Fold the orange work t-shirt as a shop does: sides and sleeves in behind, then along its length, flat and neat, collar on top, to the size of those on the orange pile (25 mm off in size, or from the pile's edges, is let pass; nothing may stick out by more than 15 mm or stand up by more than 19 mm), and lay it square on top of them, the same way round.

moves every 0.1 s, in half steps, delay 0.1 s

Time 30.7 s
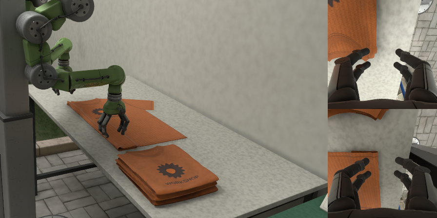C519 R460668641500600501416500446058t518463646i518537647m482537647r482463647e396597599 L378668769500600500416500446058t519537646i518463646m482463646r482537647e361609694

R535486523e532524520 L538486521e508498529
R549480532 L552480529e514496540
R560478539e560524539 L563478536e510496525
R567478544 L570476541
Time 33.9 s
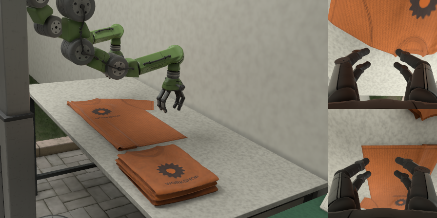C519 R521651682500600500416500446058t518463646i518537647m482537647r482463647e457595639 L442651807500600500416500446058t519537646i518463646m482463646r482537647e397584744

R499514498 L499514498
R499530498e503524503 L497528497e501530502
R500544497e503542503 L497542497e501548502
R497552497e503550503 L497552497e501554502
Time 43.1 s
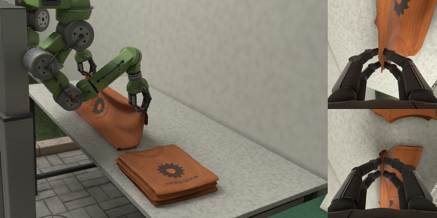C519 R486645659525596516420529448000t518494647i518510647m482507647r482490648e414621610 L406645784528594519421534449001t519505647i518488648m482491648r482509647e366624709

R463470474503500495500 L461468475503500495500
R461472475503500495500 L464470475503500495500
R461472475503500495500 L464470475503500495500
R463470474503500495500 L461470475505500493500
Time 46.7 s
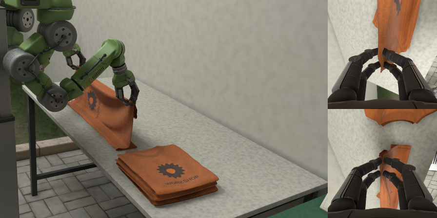C519 R475636652531593520422536449000t518494647i518510647m482507647r482490648e404620602 L396636777534591523423541451001t519505647i518488648m482491648r482509647e354620702

hold
hold
hold
hold
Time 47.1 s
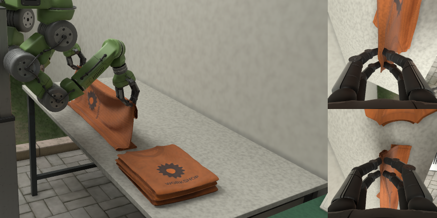C519 R476636652530593520422536449000t518494647i518510647m482507647r482490648e404620602 L397636778534591523423541451001t519505647i518488648m482491648r482509647e354621702

R496496495 L496496495
R493494495 L493494495
R488490492 L487490490
R483486488 L481486487
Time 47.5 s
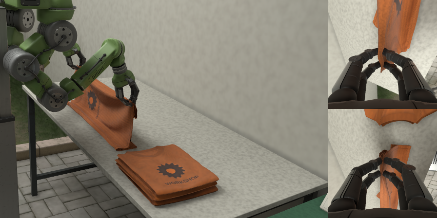C519 R475636652531593520422536450000t518494647i518510647m482507647r482490648e404619601 L396635777535591523423541451001t519505647i518488648m482491648r482509647e353620701

R481484487 L479484487
R481482487 L479482487
R481484487502500499500 L479484487
R481484487 L480484488
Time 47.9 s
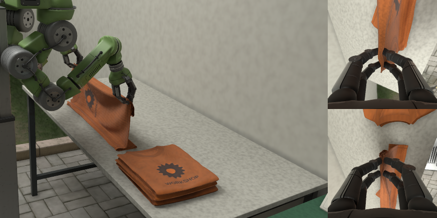C519 R471632649531593520422537450000t518494647i518510647m482507647r482490648e401618599 L391632774535591523423541451001t519505647i518488648m482491648r482509647e352618699

R481484487 L480484488498500501500
R483484488 L480484488
R485488491e493498495 L484488490
R491494492e499504498 L489492493
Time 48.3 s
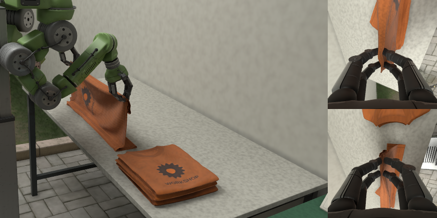C519 R468629647531593520422537450000t518494647i518510647m482507647r482490648e398617597 L388629772534591522423541451001t519505647i518488648m482491648r482509647e351616697

R496496495e500504500
Re500500500
hold
hold
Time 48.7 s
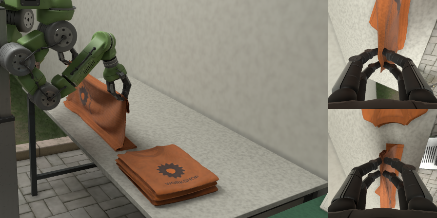C519 R467628647531593520422537450000t518494647i518510647m482507647r482490648e398617597 L387629772534591522423541451001t519505647i518488648m482491648r482509647e351616697

R499500498
hold
hold
hold
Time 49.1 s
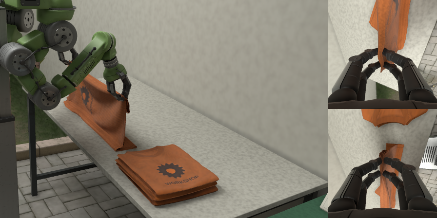C519 R467629647531593520422537450000t518494647i518510647m482507647r482490648e398617597 L387629772534591522423541451001t519505647i518488648m482491648r482509647e351616697

hold
hold
hold
hold
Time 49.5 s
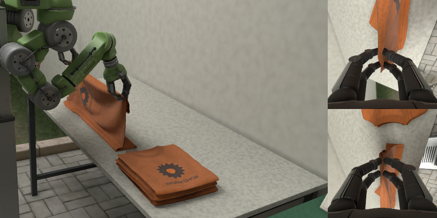C519 R467629647531593520422537450000t518494647i518510647m482507647r482490648e398617597 L387629772534591522423541451001t519505647i518488648m482491648r482509647e351616697

hold
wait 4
R500500500502500499500 L502500499498500501500
R504502502502500496500 L504500502497500503500
R508504504 L508504504
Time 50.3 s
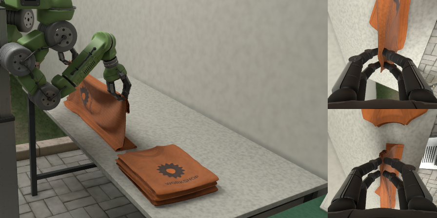C519 R467629647532593521422538450000t518494647i518510647m482507647r482490648e398618597 L387629772533592521423540450001t519505647i518488648m482491648r482509647e351615698

R514508507500500500500 L514508507500500503500
R519514510498500504500 L519512510500500503500
R523516512498500504500 L521514513498498504500
R524518514498500504500 L524520514498498504500e513498515
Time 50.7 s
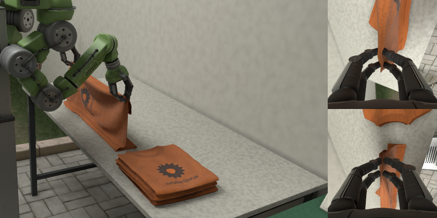C519 R470631649531593520422537450000t518494647i518510647m482507647r482490648e402619600 L390631774532593520422537450001t519505647i518488648m482491648r482509647e353616701

R524522514498500504500 L525522515498500504500
R524524514498500504500 L524522514498500504500
R524524514495500504500 L524522514498500504500
R524522514495500504500 L524524514497500505500
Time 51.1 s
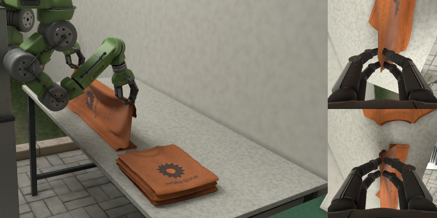C519 R476636652528594518421533449000t518494647i518510647m482507647r482490648e407620604 L395636777528594518421533449001t519505647i518488648m482491648r482509647e355616704

R524522514497500505500 L523524515497500505500
R524522514498500504500 L523522515497500505500
R523522512498500504500 L524522514497500505500
R521524513497500505500 L524522514498500504500
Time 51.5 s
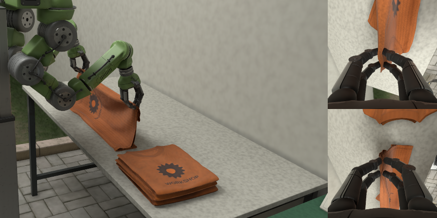C519 R481641656524596516420529448000t518494647i518510647m482507647r482490648e412620608 L401642781524596515420528448001t519505647i518488648m482491648r482509647e359616709

R523524515497500505500 L524522514498500504500
R524522514497500505500t501528483 L524522514497500505500
R524522514497500505500 L524522514497500505500
R524522514497500505500 L524522514497500505500
